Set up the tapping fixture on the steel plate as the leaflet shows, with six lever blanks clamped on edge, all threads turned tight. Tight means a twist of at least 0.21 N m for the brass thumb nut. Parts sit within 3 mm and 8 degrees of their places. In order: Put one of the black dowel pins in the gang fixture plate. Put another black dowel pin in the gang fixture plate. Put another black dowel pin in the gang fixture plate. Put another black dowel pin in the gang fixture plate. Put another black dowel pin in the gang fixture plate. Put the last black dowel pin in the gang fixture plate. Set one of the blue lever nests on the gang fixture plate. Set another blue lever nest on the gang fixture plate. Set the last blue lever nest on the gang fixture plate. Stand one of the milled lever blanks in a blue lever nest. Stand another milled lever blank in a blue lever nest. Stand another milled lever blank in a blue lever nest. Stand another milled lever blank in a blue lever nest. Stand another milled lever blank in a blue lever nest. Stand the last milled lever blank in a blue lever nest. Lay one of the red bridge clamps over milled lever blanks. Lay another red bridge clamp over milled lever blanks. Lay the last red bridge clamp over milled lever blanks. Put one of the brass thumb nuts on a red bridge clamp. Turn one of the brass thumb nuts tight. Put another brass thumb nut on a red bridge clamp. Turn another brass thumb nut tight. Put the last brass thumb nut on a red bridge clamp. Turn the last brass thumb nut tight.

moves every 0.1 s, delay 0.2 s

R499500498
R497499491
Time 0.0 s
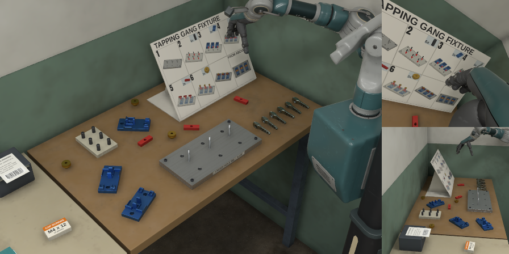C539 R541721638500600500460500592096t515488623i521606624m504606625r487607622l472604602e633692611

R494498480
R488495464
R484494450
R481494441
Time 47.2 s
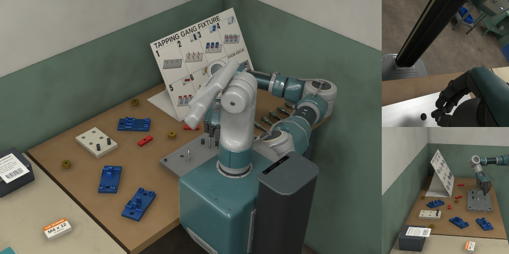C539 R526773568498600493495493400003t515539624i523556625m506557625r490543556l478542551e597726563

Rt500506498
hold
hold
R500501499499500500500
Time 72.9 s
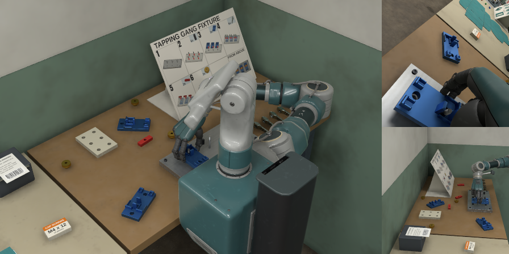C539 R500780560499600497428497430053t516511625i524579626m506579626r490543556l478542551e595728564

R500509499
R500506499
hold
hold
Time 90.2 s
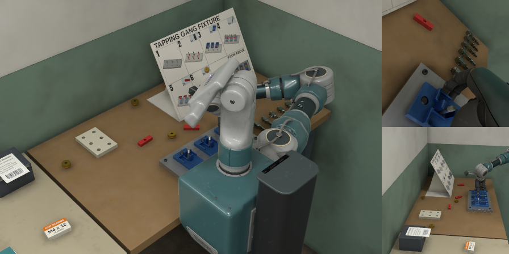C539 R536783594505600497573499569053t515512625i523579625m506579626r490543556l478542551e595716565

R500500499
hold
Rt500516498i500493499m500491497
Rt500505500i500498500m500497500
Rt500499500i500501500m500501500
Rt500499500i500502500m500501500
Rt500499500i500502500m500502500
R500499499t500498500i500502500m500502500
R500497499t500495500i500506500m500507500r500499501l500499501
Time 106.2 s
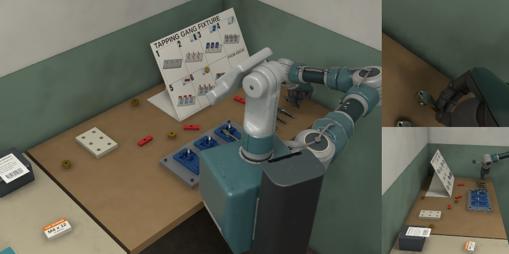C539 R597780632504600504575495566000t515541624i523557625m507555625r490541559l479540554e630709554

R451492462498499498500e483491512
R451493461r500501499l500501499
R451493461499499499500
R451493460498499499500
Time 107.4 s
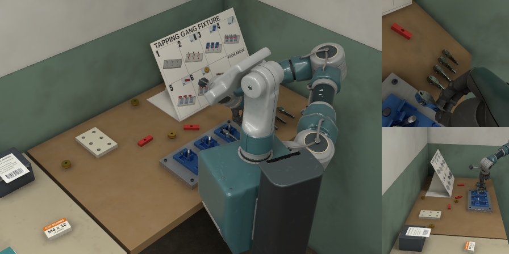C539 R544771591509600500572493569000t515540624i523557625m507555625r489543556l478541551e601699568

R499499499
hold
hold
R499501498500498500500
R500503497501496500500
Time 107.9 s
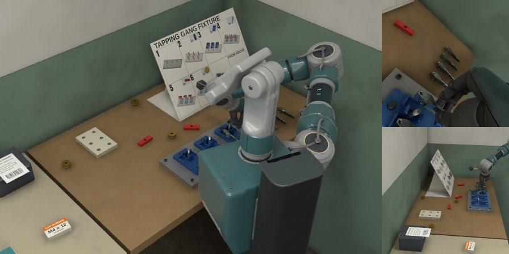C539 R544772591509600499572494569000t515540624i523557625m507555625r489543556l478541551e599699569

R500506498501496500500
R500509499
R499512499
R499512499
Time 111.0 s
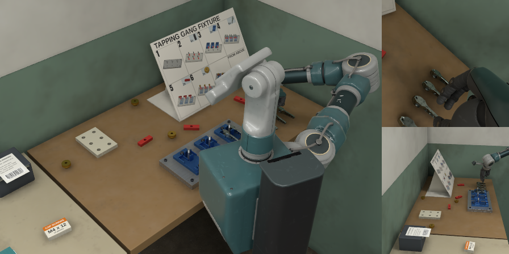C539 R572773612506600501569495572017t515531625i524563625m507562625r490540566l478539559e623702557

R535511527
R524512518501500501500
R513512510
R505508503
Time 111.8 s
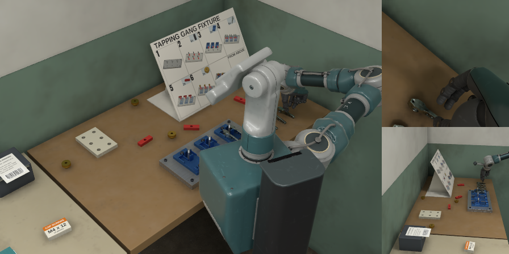C539 R592782628503600503569495572017t515531625i524563625m507562625r490540566l479539559e631708553

R499514499t500504500i500498500m499498501
R500517498500499500500t500506500i500495500m499496501
R500514498500499500500t500506500m500496500
R500507499t500506500i500495500m500494500
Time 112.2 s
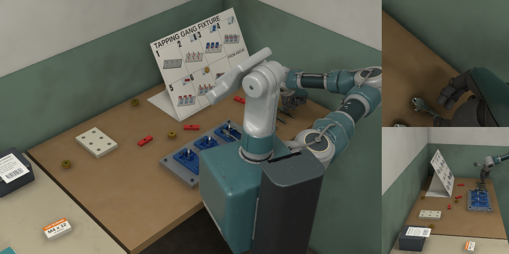C539 R592785628503600504568495573016t515532625i524562625m507562625r490540566l479539559e631709553

Rt500505500i500495500m500495500
Rt500505500i500495500m500495500
Rt500503499i500499500m500499499
Rt501511496i499496498m500496497r500500499l500500499
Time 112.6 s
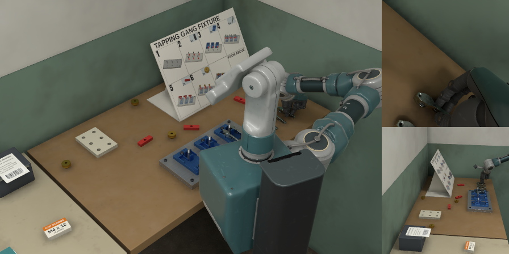C539 R592789628503600504567495574004t515538625i524557626m506557626r490540566l479539559e631711553

Rt502518493i498493497m499492496r500500497l500500497
Rt502522491i498490496m499490495l501500497
Rr500500497l501501497
R499498499m500490495r500500497l501501497
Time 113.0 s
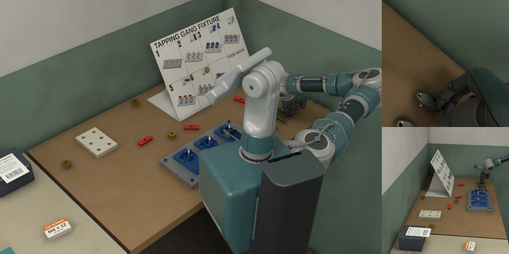C539 R592789628503600504568495574001t515540625i524556626m506556625r490540565l479539558e631711553

R499488499i497490496
R499474498m499490495r500500497l500500498
R500461498
R499455497r500501497l500500498
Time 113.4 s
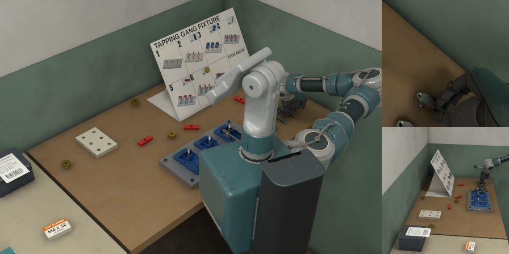C539 R592787628503600504567495574000t515540624i524556625m507556625r490540561l479540555e631710553

R492456492500500499500
R483461486
R470471476499501499500r500501498l500501499e492487505
R461480468499502499500
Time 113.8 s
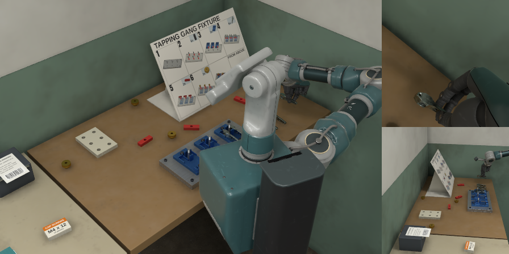C539 R592771627503600504568494573000t515540624i523556625m506556625r490541558l479540552e633707550

R455490462499502499500
R453496461499502499500
R452499460499502499500r500501499l500501499e471490519
R451501460498503499500
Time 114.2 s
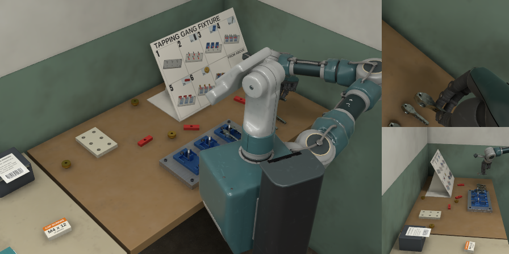C539 R577762616505600504569494572000t515540624i523556625m506556625r490542557l478541551e629702553

R451500460
R452501460498502499500e459487519
R452500460499502499500e451475516
R452500460499503499500e445471513
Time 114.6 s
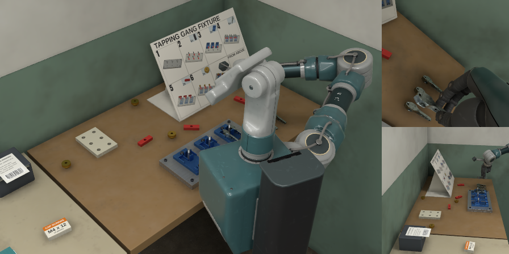C539 R558762600506600503571494570000t515540624i523556625m506556625r490542556l478542551e616699561

R453503460498502499500e442473509
R456507463498502499500e444484507
R463513469e453498507
R471519476499502500500e463509507
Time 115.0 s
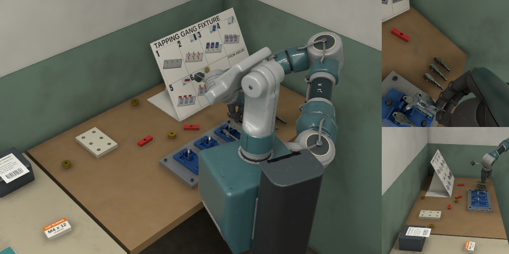C539 R539762584508600501573493568000t515540624i523556625m506556625r490543556l478542551e594688567

R483522486
R492520493
R498512497
hold
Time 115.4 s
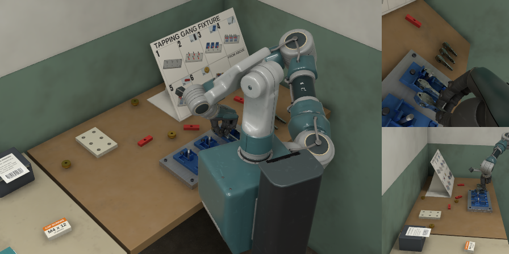C539 R527769575509600500575493566000t515540624i523556625m506556625r490543556l478542551e577690569

hold
hold
R499500499501499501500
R499502499503498501500
R499506499
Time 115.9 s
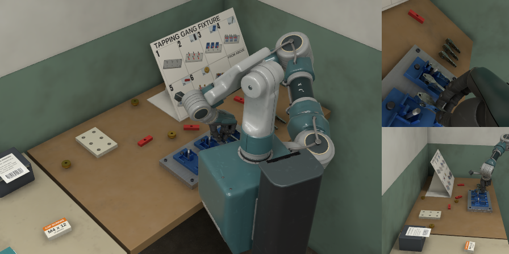C539 R526772574509600500575493566000t515540624i523556625m506556625r490543556l478542551e576692570

R499510499
R499512499
R500511499
R500511499
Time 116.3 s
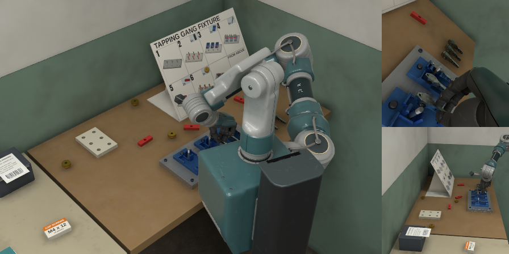C539 R526775574508600503573492568000t515540624i523556625m506556625r490543556l478542551e576693570

R500510499
R499506499
R499502499
hold
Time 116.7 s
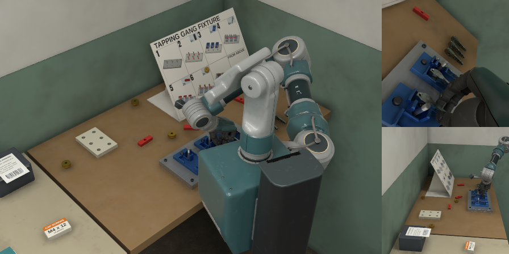C539 R526780574508600503573492568000t515540624i523556625m506556625r490543556l478542551e575696571

hold
Rt501510497i499495498m500495498
Rt500499500i500499500m500499500
Ri500501500m500501500
Rt500499500i500502500m500502500
Rt500499500i500502500m500502500
R500499498t500498500i500503500m500503500
R500497499t500494500i500505500m500505500r500500503l500499503
R500494499i500503500m500503500r500499504
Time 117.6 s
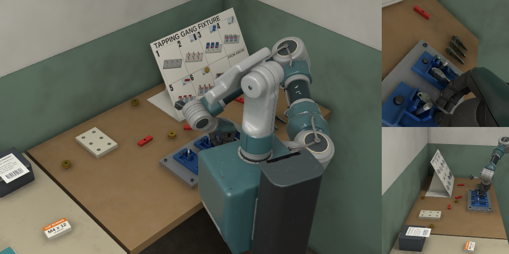C539 R526780574508600503573492568005t514538625i523558626m506558626r490543556l478542551e574696571

R499487499i500501500r500498507l501498506
R500479499500499500500i500500499l501499503e506486496
R504470502500493500500t501499500i500501500m500501500r500500504e514479493
R510468506501485500500r500500502l500500502
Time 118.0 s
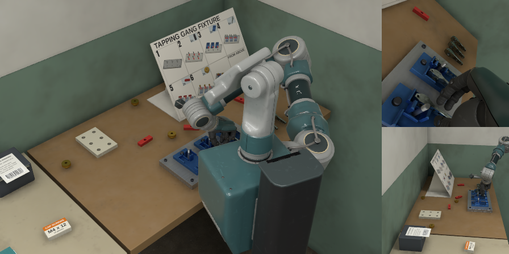C539 R526778574508600503573492568014t514532625i523562626m506562626r490541560l478540554e575695571

R518478512501472501500r500500502
R525494518500460501500
R530503521500454500500r500500502l500500502e580505480
R530506522501452500500e586514471
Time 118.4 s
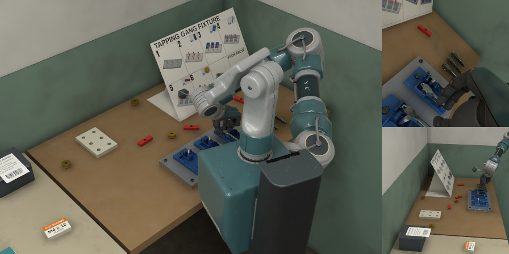C539 R529767577506600505558493581016t515531625i523563626m506562626r490541564l478540557e586687568

R529506522501452501500e588522460
R529507521501453501500l501499501e583530453
R527505520501458501500
R523505518501462500500
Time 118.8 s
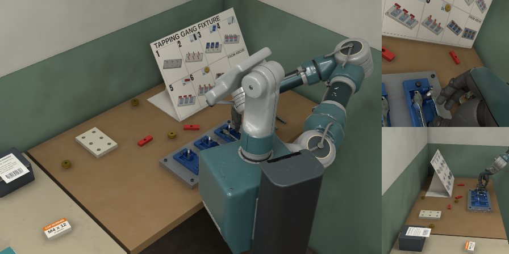C539 R542769587502600506496494600016t515531625i523563626m506563626r490541566l478540559e620692557

R520505517501466500500
R519504516501469501500
R519503515501472501500e518521481
R518503514501473500500e512519488
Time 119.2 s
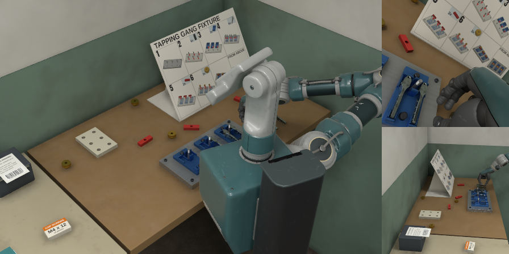C539 R552772594499600505445495583016t515531625i523563626m506563626r490541566l479539560e641702541

R518504513501473499500e505514495
R517503513501473499500e500511502
R517503513501473499500e497510506
R519504514500471499500e493507511
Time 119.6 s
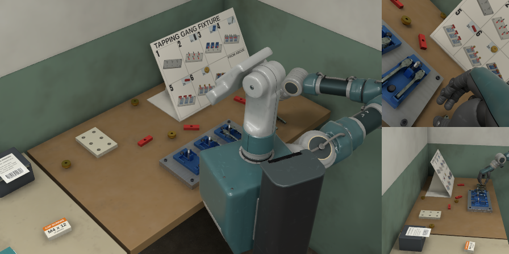C539 R559774600496600504417495556016t515531625i523563626m506563626r490541566l479539560e645709537

R522505516500466499500e486507520
R524506519500460499500e479505526
R526507521500456500500e469504535
R527506522500454500500e459501540
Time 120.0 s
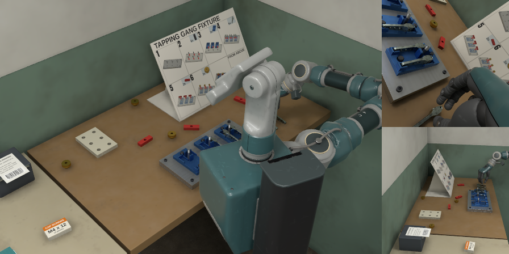C539 R567775607496600501402495518016t515531625i523563626m506563626r490541566l479539560e642712541

R526506521501455499500
R524507519501459499500
R518510513500470499500
R511512507500482498500
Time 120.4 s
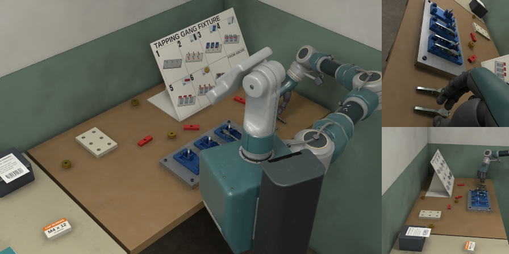C539 R578778616494600498410494458016t515531625i523563626m506563626r490541566l479539560e628713556

R505508502501492498500
R502503499
hold
R500499498500500499500
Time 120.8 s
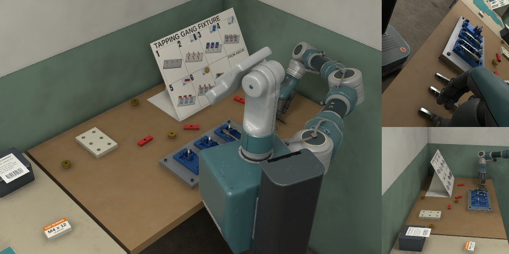C539 R583782620495600496426494433016t515531625i523563626m506563626r490541566l479539560e616717563

R499499499
hold
R499500498
R499506498
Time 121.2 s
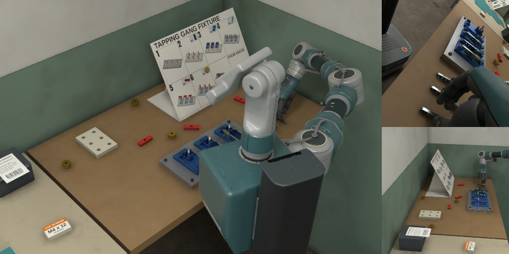C539 R584782620496600496426495432016t515531625i523563626m506563626r490541566l479539560e616717564

R499512498500501500500t500503500i500497500m500497500
R498515498t500506500i500494500m500494500
R499513498t500506500
R499508498t500506500i500494500m500494500
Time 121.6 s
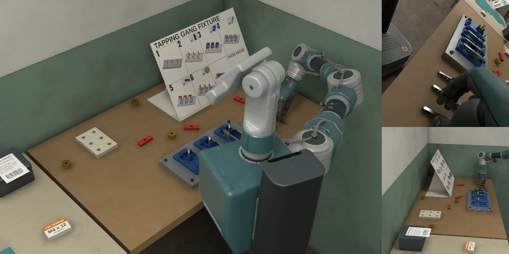C539 R583785620496600496426495433015t515532625i523562626m506562626r490541566l479539560e615718564

Rt500506500i500494500m500494500
Rt500502500i500494500m500497500
Rt500508497i499496498m500497498r500500499l500500499
R500501499t501516494i498494497m500494496r500500497l500500498
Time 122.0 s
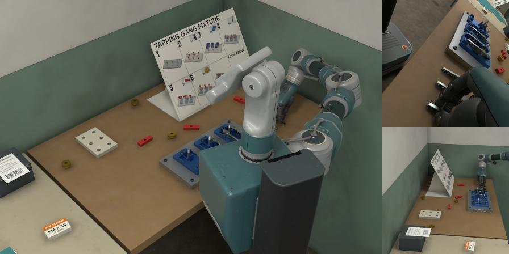C539 R583789619496600496426495433003t515538625i524556626m506556626r490541566l479539560e615720564

Rt502523490i498491495m499491494l501500497
Rt502521491r500500497
Rt502521492i498489496m499490495r500500497l501501497
R499498498i497489496
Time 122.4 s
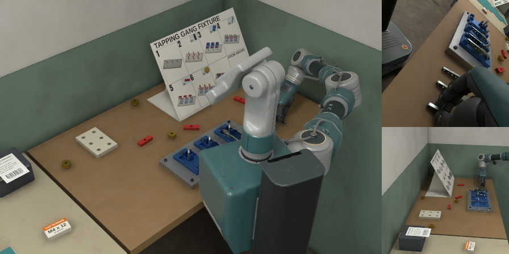C539 R583789620496600496426495433001t515539625i524555626m506555625r490541564l479539558e614720564

R499489498r500500497l500500498
R499477498r499500497l500500498e502489500
R499464498e504483497
R499456497r500501497l500501498e505481496
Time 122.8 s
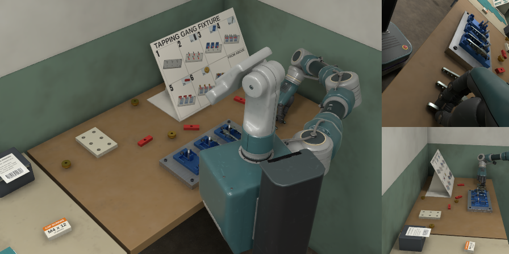C539 R583788620496600496426495433000t515540625i524555626m506555625r491540561l479540555e615720564

R493455493e507482495
R486459488e509484493
R475468478r499501498l500501499e512487493
R465478470499499499500e512490491
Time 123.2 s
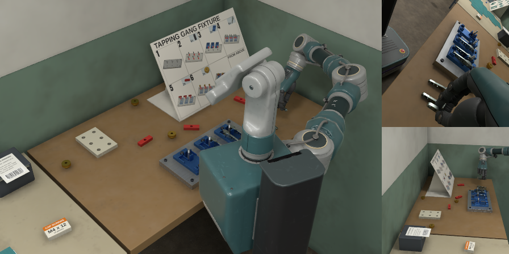C539 R582772619496600497426495433000t515540625i524555626m506555625r490541558l479540553e618712562

R457488464498499499500e509494493
R454495462e505498497
R453498462499499500500e503499498
R453499461499499500500e499496500
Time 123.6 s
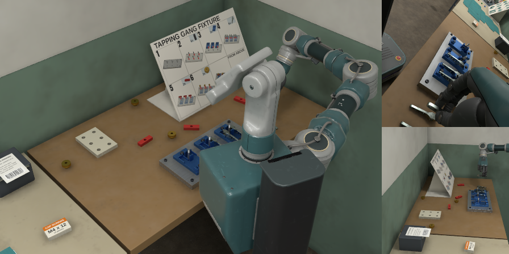C539 R570762608498600496426495432000t515540625i524555626m506555625r490542556l478541551e623707558

R453499461498499500500
R453499461
R453500461499499499500
R453501461499499499500e485496509
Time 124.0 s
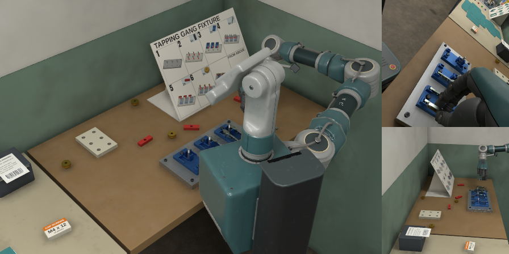C539 R551762593499600494427495432000t515540625i524555626m506555625r490542556l478541551e623706558

R454504463e480494511
R457507465498500500500
R465514470
R473519477
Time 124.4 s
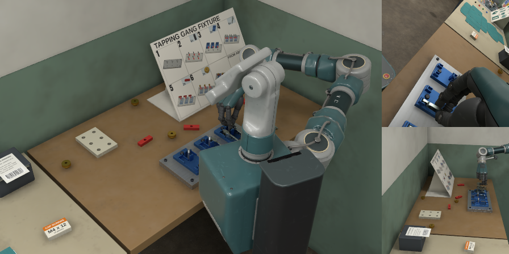C539 R532763578501600493428495431000t515540625i524555626m506555625r490542556l478541551e617704562

R484521486
R492519493500499500500
R498512498e497504502
R499505499e498501501
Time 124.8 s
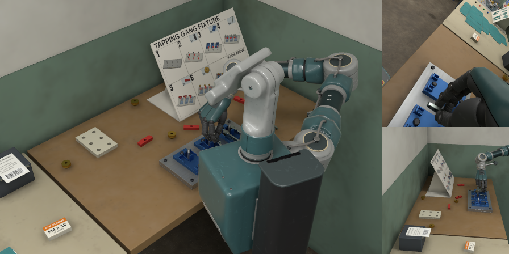C539 R520770568501600491428495431000t515540625i524555626m506555625r490542556l478541551e610706566

Re500499500
hold
hold
R499501499497499497500
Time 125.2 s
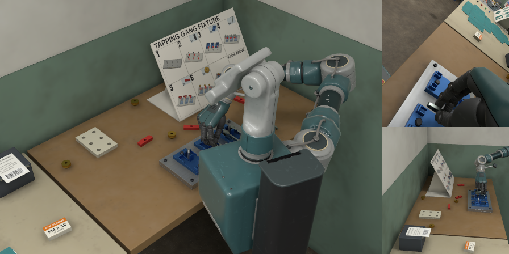C539 R520773568501600491429495430000t515540625i524555626m506555625r490542556l478541551e609707566

R498502499493497494500
R497505500494497495500
R499509500
R501511499500500499500
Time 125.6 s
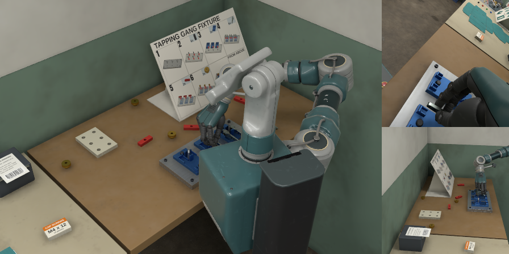C539 R520773568505599487430494429000t515540625i524555626m506555625r490542556l478541551e606707567

R501512498
R499511498
R499511499e498504501
R499507499e497500501
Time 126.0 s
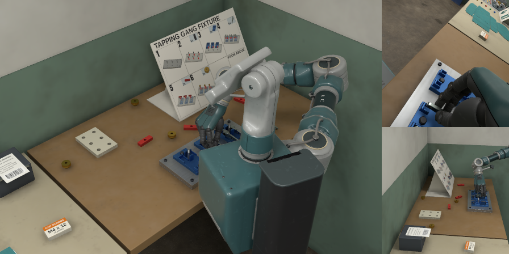C539 R520777568507599485430494428000t515540625i524555626m506555625r490542556l478541551e604710568

Rt503521492i497488495r500501499l500501499e500500500
hold
hold
Rt503517494i499490496m500493497
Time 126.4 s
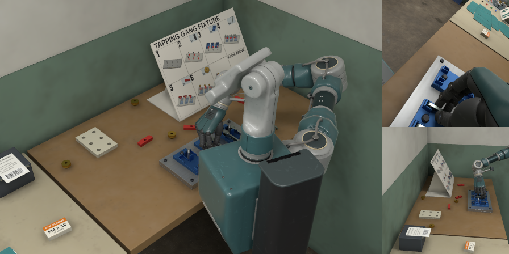C539 R520780568507599485430494428000t515540625i523555626m506555625r490542556l478541551e603710569

Rt501506498i500496499m500497499
Rt500499500i500501500m500501500
hold
R500499499t500499500i499502500m500502500
Rt500498500i499502500m500502500
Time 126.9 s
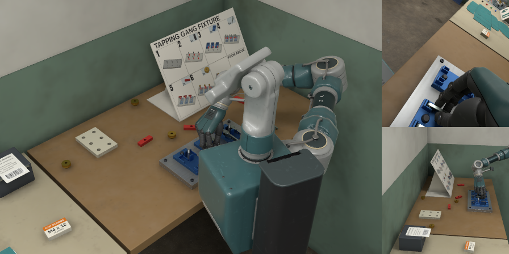C539 R520780568507599485430494429003t515538625i523556626m506556625r490543555l478542551e604710569

R499497499t500495500i500505500m500505500r500499501l500499501
R499494499t500495500m500505500r500497503l500500503
R499486499m500503500r500500505l500499503
R501479500t500499500i501500500m500500499r500499504l501498506
R511475507501501501500t500498499i501501499m500501500r500500507l501499503
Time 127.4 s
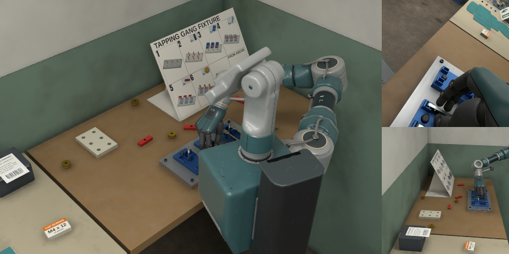C539 R520779568508599485430494429012t515534625i523561626m506561625r490541557l478542552e604710569

R523476516r500499505e519489491
R535487526502502502500r500500504l500500502
R543501533503502502500i500501500r500500502
R548510536503503502500e527509487
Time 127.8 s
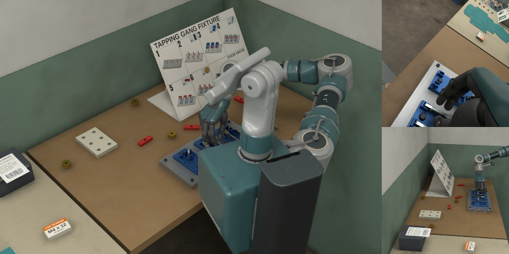C539 R524771571506599485430494429015t515531624i524562625m506562625r490540564l478540556e608707566

R548511537503503502500e521507489
R547510536504503502500l501500501e518507490
R548510536504503502500e514507492
R548509536504503502500
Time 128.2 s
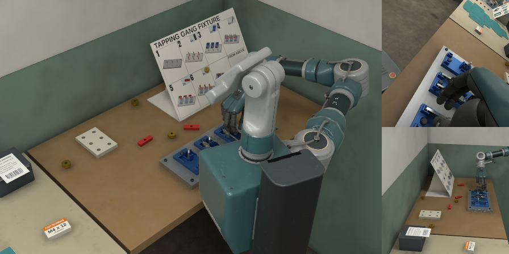C539 R543772586502599489427494432017t515531624i524563625m506562625r490540566l478540558e619709561

R547510536503502502500l500499501
R544510534503502502500
R539510530503502502500e498506501
R528511520503502501500
